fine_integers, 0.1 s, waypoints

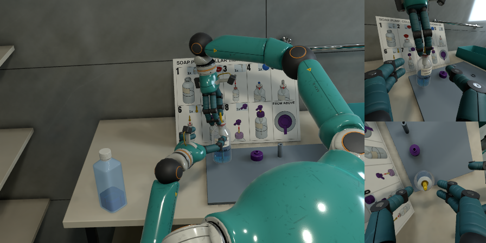R 602 -238 967, -18 -7 -98, -59 80 5, 48, tips 0 -33 145, 12 32 146, -12 31 147. L 547 -152 952, 45 -89 -9, -89 -45 0, 83, tips 0 51 145, 12 -50 147, -12 -49 146. Base. Camera -578 674 1768, 73 -48 -48, -58 -81 -7
60175,-23784,96722,9266,-28024,147,4781,0,-3331,14527,1151,3202,14646,-1151,3118,14658,54701,-15230,95222,16254,-10052,14814,8314,0,5062,14547,1152,-4975,14659,-1152,-4949,14645,0,0,0

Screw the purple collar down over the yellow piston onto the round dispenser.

60219,-23825,97977,9264,-27985,136,4746,0,-3419,14517,1152,3238,14649,-1151,3199,14658,54779,-15160,95228,16254,-10067,14750,8373,0,5125,14544,1152,-5009,14657,-1152,-4966,14642,1,19,-4
